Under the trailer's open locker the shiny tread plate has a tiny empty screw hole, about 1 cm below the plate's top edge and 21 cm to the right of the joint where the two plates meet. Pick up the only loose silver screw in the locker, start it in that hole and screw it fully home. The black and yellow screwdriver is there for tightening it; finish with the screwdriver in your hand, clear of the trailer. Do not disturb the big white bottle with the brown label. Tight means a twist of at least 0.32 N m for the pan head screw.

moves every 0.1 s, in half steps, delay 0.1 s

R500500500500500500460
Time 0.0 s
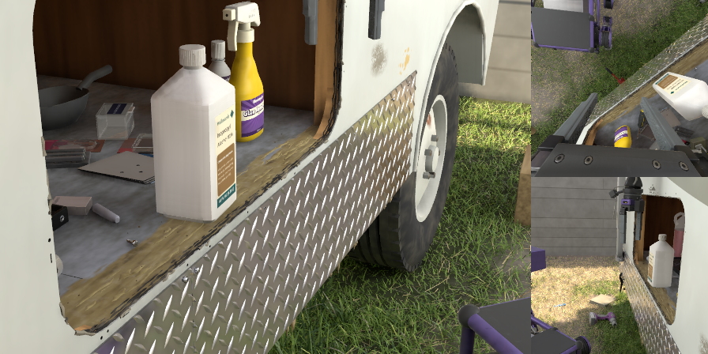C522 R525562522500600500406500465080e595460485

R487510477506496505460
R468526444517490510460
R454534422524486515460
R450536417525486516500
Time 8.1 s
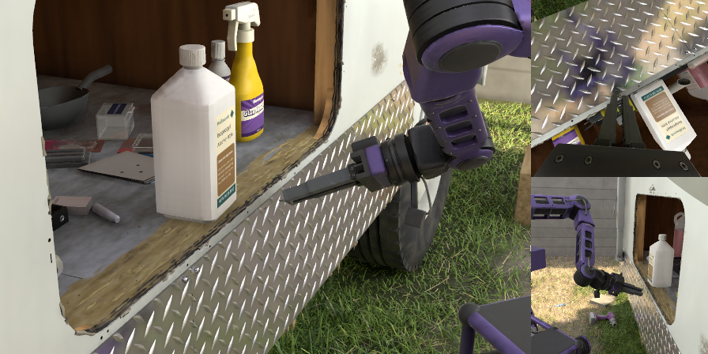C522 R507618519408538513466445424007e545539443

R498500504501500502500
R498500501501500502500
hold
hold
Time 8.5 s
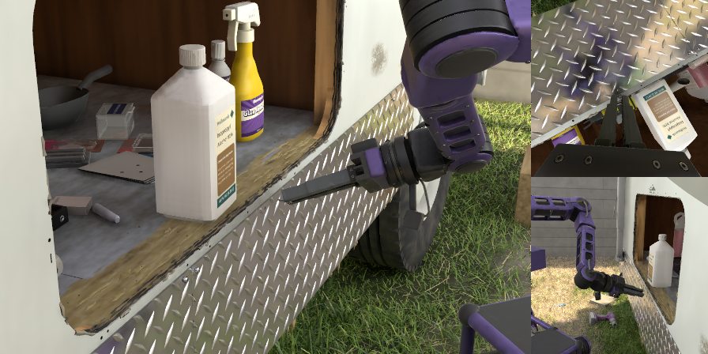C522 R506618520408537513467446423007e545541445

hold
R490514500
R482524499499502498500
R483518500
R490504503
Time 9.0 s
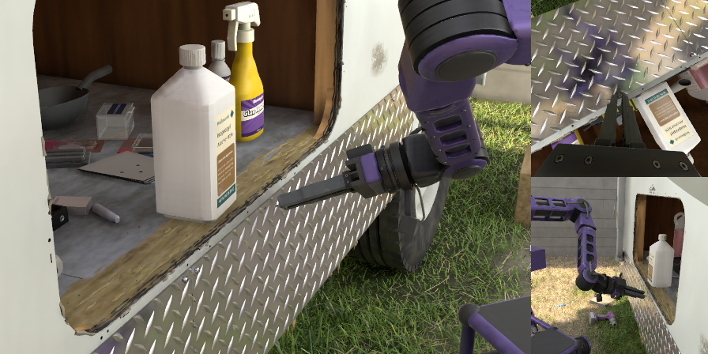C522 R504621520408537513467445423007e545542446

R495500504
R497500502
R497500502
R495500504
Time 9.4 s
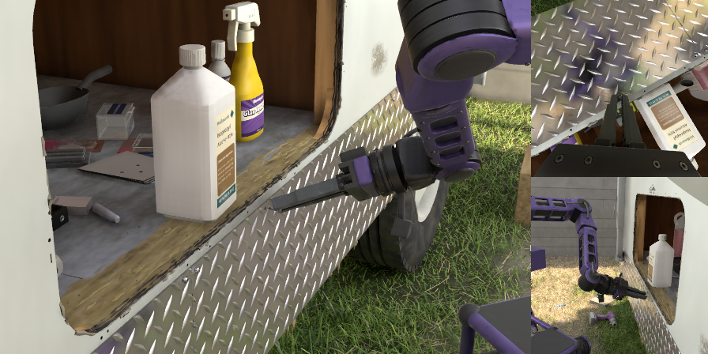C522 R502621520408537514466445423007e545541446

R495500504e500506497
R494500502
R494500502
R495500504
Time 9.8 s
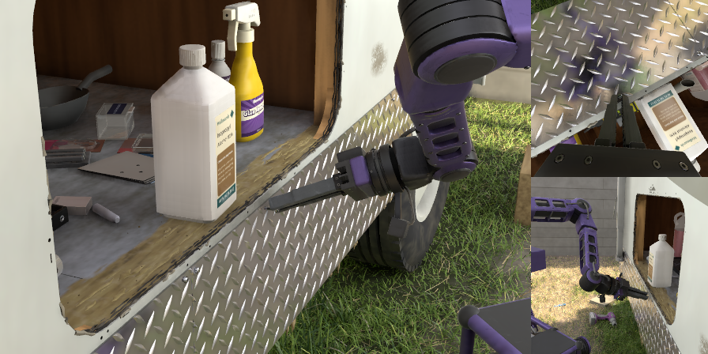C522 R501621521408537513467445423007e545542446

R497500502
hold
hold
R498500504488500507500
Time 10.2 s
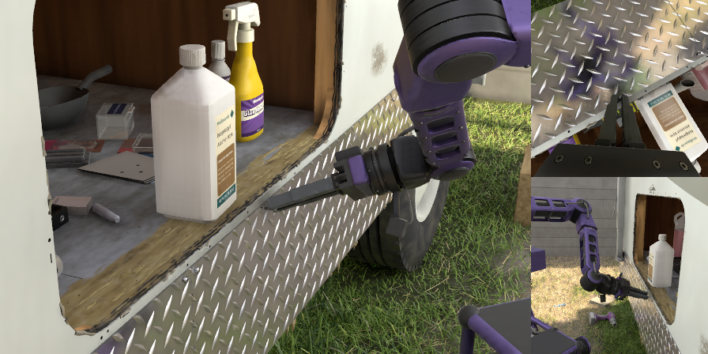C522 R501621521408538513467445423007e545542446

R498500504472500513500
R498500504466502515500
R498502504465502517500e496508551
R497502502465500517500
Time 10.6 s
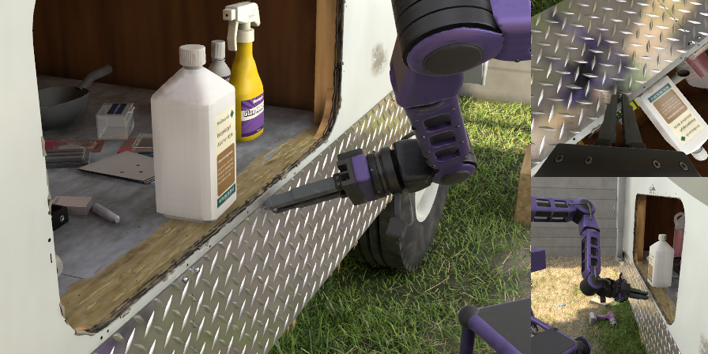C522 R501622521405531506472428436007e543542457

R497502502466500515500
R497502502466502515500
R497502502466502515500
R497502502465502514500
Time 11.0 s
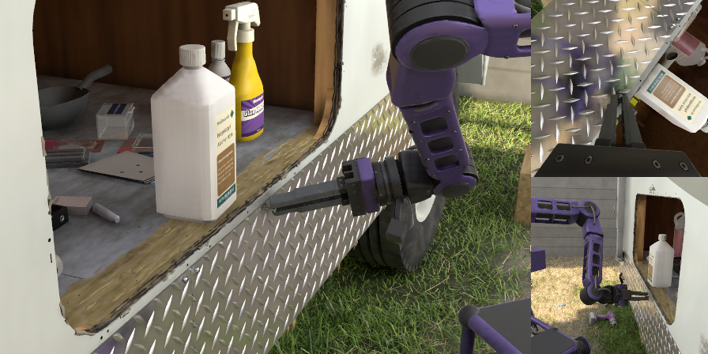C522 R501622521402521500481413454007e543544465

R497502502464500515500e504510542
R497502502465500517500
R497502502466502515500
R497502502466502515500
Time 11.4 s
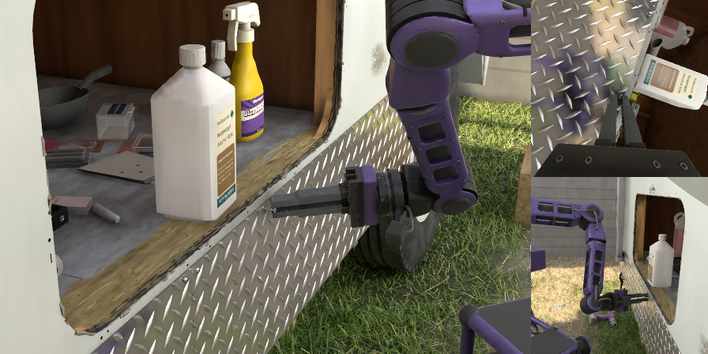C522 R501622522400508496493402481007e545547477

R497502502466502515500
R496502501465500514500e509516531
R496502501465500514500
R496502501465502517500
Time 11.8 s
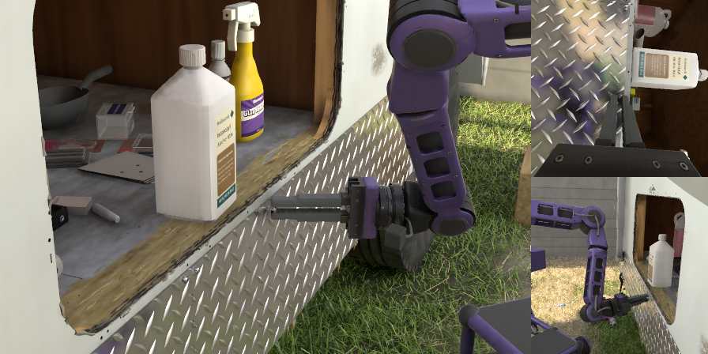C522 R501622522400497495503400504007e546549483

R496502501465502517500
R496502501465500514500
R496502501465500514500
R496502501465500514500e522506556
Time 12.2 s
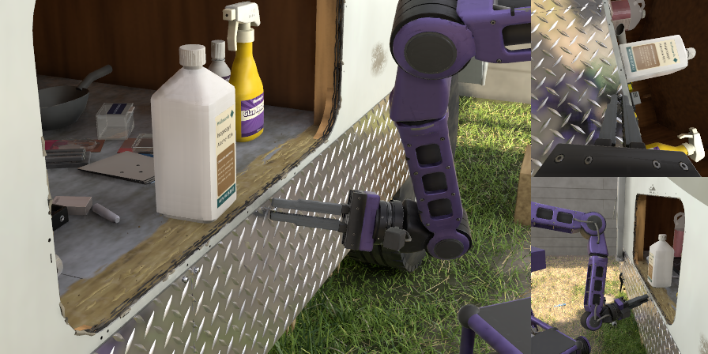C522 R501623522401484498515406530007e549553491

R494502499468502514500e528502567
R496502501479502508500
hold
R496500501
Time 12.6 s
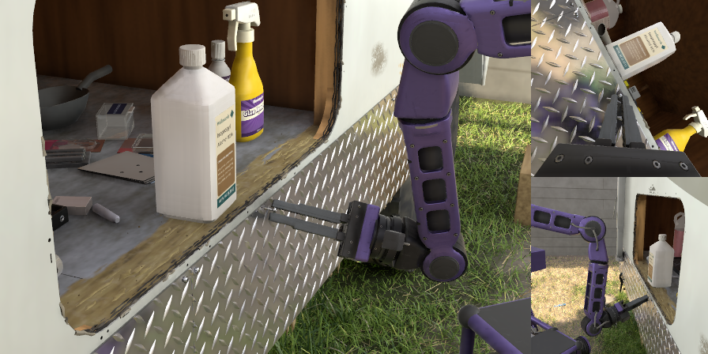C522 R501623522403474503524416549007e554554501

hold
hold
R499500498e504498509
R500500497e508494517
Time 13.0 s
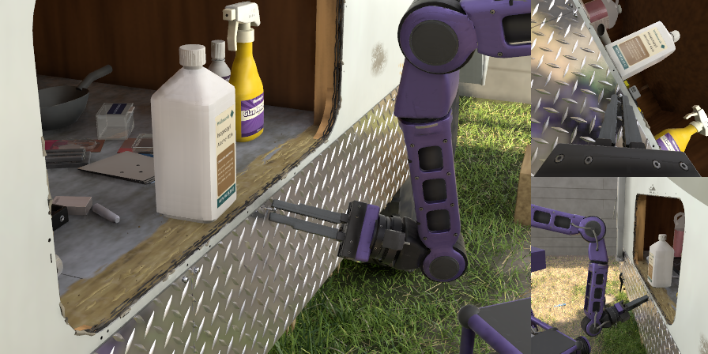C522 R501623522403475503523416549007e554554502

R503500498500500500500e506496515
Re502498506
hold
hold
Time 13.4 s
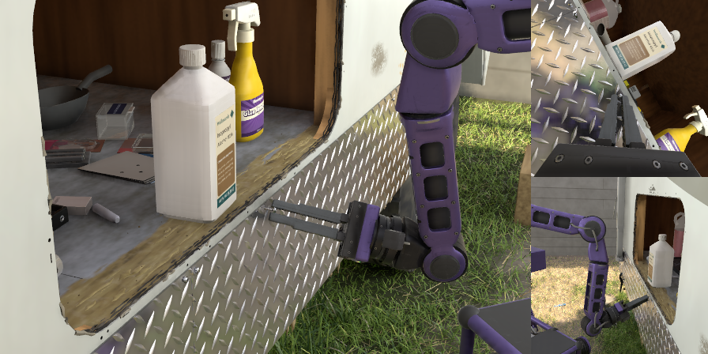C522 R501623522403475503523416549007e555553504

R502500496500500500507
hold
hold
hold
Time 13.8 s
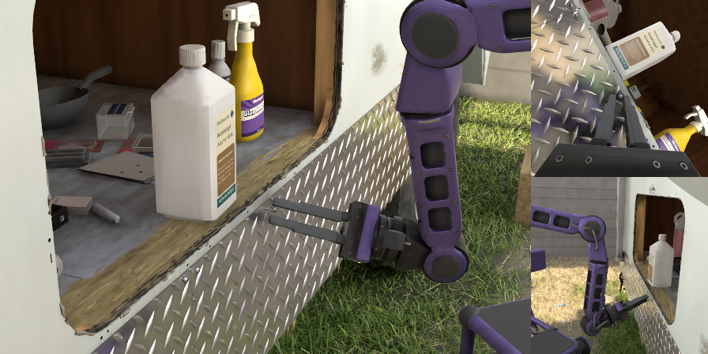C522 R501623521403475503523416549014e555553504

hold
hold
R516496498500504490530
R529490495499508478500
R527484499500510470500
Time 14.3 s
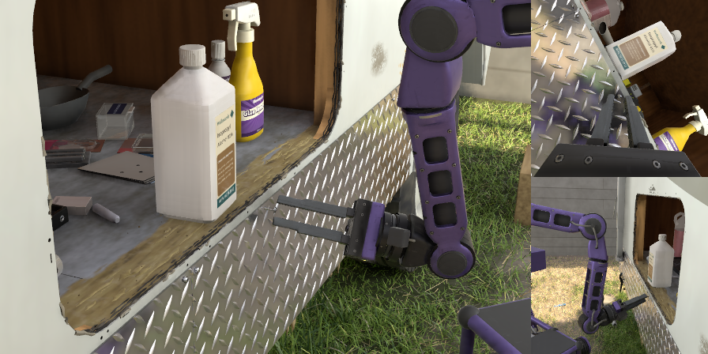C522 R505622521402483506518415549034e554547504

R519480506500512467500
R516478508503512468500e489412476
R516478508505510466500e493414470
R517478510507510467500e498412471
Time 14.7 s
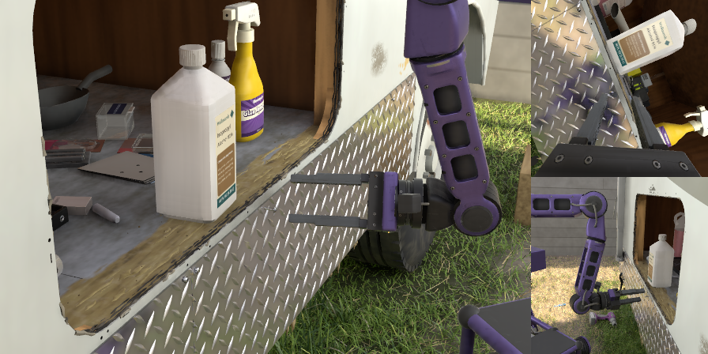C522 R508618522401505514502412547044e552533501

R518476511510510467500e502410466
R520474513510510467500e506410458
R521472512510510467500
R522470513513510468500
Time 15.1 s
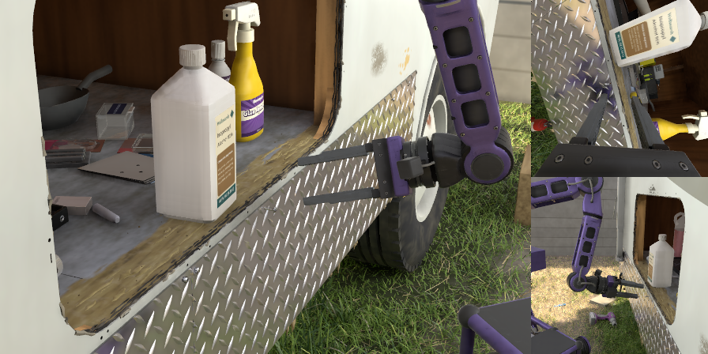C522 R513613524407528522483410541044e552514493

R522468516513508468500
R520468517513508468500
R518466521515508466500e532420446
R506466528516506468500e532428446
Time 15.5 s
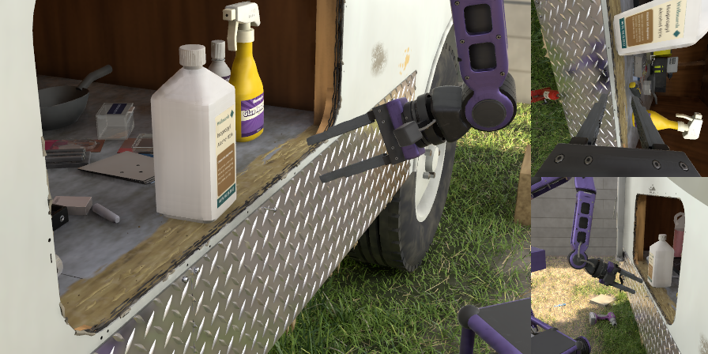C522 R518604529419549533461414533044e559490481

R492466536516506468500
R476476538516504468500
R462488536513500468500
R454498532512498466500
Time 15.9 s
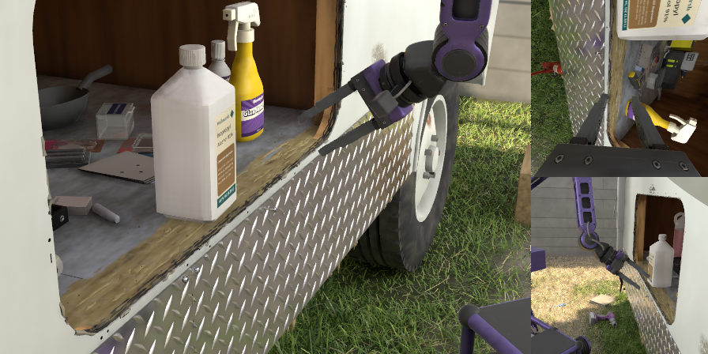C522 R513599536433563541442422524044e565480473

R455502527511496464500
R454504522509492466500
R457506523507488467500
R460508520507486467500
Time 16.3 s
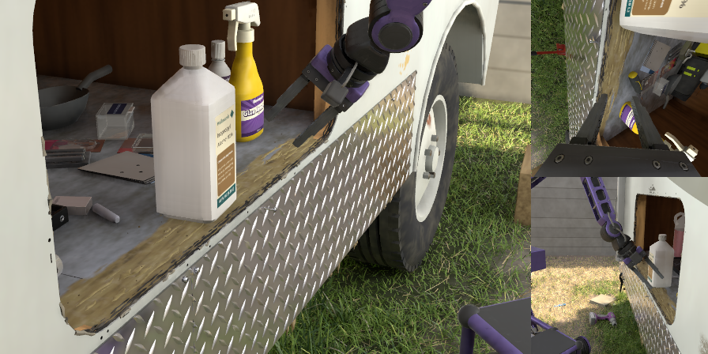C522 R503600542449575542423439515044e565480473

R463508518507484470500
R465508517505482471500
R465508517505478471500
R465506517504476472500
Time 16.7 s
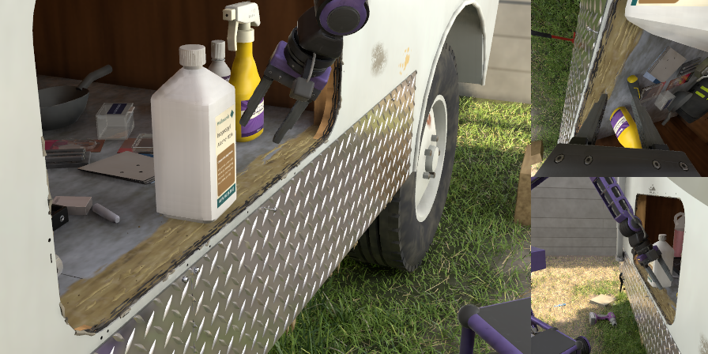C522 R495601546462583540409458501044e566483484

R465504517502476473500
R462504519499476476500
R460506517495476476500
R462506519491476482500e509552578
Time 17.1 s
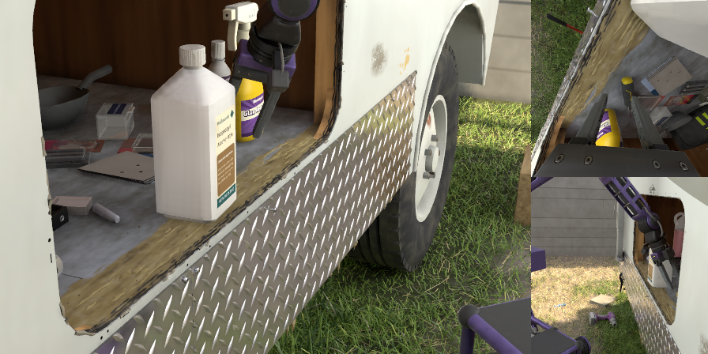C522 R488602550471589535404474486044e568487497

R465506517489480488500
R475504514491486492500
R484502505495490496500
R491502502
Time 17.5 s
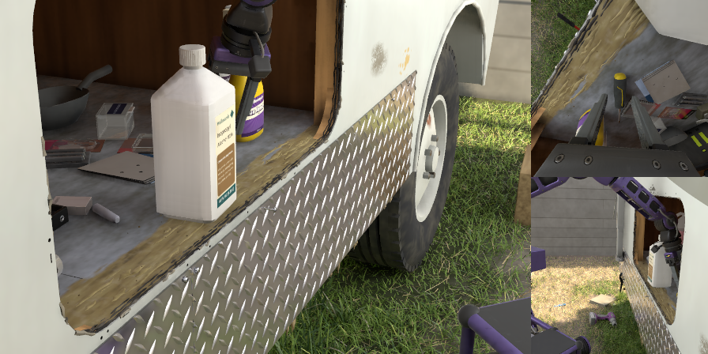C522 R482603553476594525405482474044e568498510

R496502501499498498500
R497500500
hold
hold
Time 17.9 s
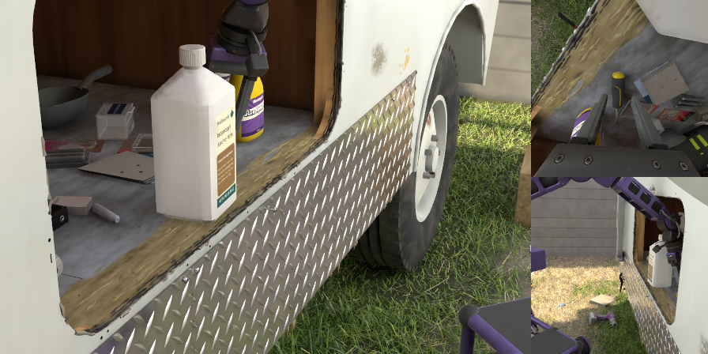C522 R481603553476594524405483473044e568500512

hold
R496524505503494498497
R493546510505490496500
R491552512503492498500
R491536512
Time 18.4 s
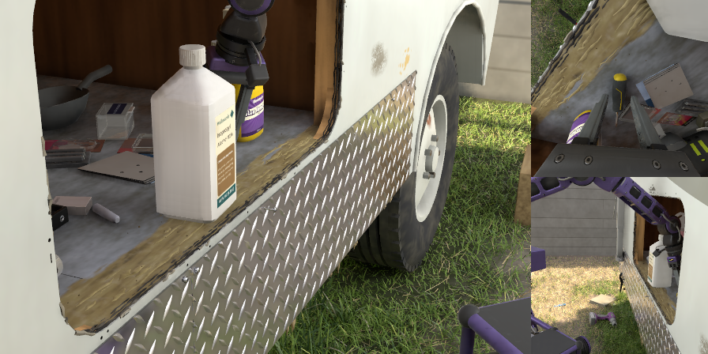C522 R480608554477594524406485469041e566504512

R495522506
R497510502
hold
hold
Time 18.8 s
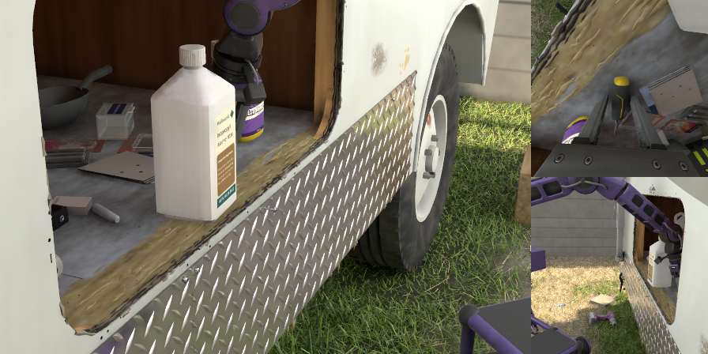C522 R479614556476594525407485468041e565509513

hold
R500500500500500500460
hold
hold
hold
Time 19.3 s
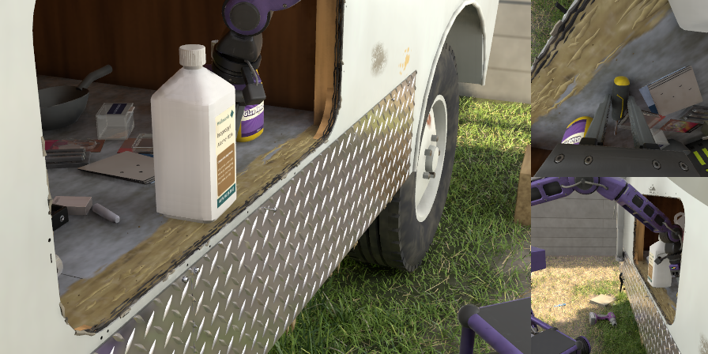C522 R479614556476594525407485468029e565509513

hold
hold
R500486500
R500474500
R500478500
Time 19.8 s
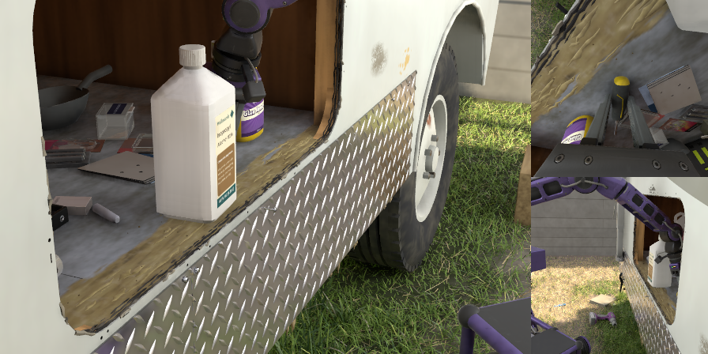C522 R479612556476594525407485468028e565508513

R500490500
R500496500
hold
hold
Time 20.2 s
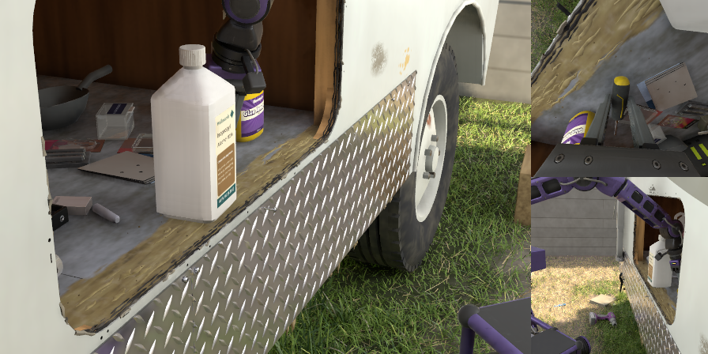C522 R479610556476594525407485468028e566507513

R512500493500486500500
R525500483500472500500
R528498481500466500500
R528498481500464500500
